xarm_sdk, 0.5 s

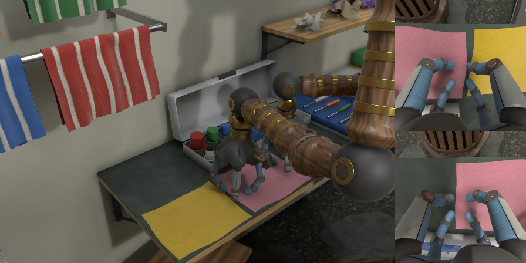R 391 107 800, -1 -9 -100, 71 70 -7, 47, tips 0 -33 179, 34 -2 178, -2 34 178, -33 0 178. L 394 328 800, 0 10 -100, -70 71 7, 47, tips 0 33 178, 35 3 178, -1 -34 178, -33 0 179. Base. Camera -261 929 1541, 70 -50 -52, -60 -80 -5
right.set_servo_cartesian([391.1, 106.8, 799.8, -176.0, 3.5, 135.0])
right.set_gripper_position(204)
right.move_thumb(0.0, -32.7, 178.6)
right.move_index(33.7, -2.1, 178.4)
right.move_middle(-2.2, 33.7, 178.2)
right.move_ring(-33.0, 0.3, 178.5)
left.set_servo_cartesian([394.2, 327.6, 799.9, 175.9, 3.8, -135.3])
left.set_gripper_position(206)
left.move_thumb(0.0, 33.2, 178.4)
left.move_index(34.7, 2.7, 178.1)
left.move_middle(-1.3, -33.7, 178.2)
left.move_ring(-33.0, 0.2, 178.7)
base.move(0.0, 0.0, 0.0)

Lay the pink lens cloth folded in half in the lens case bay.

right.set_servo_cartesian([390.4, 106.4, 796.5, -175.8, 3.6, 135.1])
right.set_gripper_position(199)
right.move_thumb(0.0, -32.8, 179.2)
right.move_index(33.1, -0.4, 178.9)
right.move_middle(-0.3, 33.1, 178.9)
right.move_ring(-32.3, 0.3, 178.9)
left.set_servo_cartesian([394.5, 326.9, 797.2, 175.8, 4.1, -135.3])
left.set_gripper_position(144)
left.move_thumb(0.0, 32.8, 179.2)
left.move_index(32.3, 0.0, 179.1)
left.move_middle(0.0, -33.0, 179.1)
left.move_ring(-32.4, 0.2, 179.6)
base.move(0.1, -0.1, 0.0)
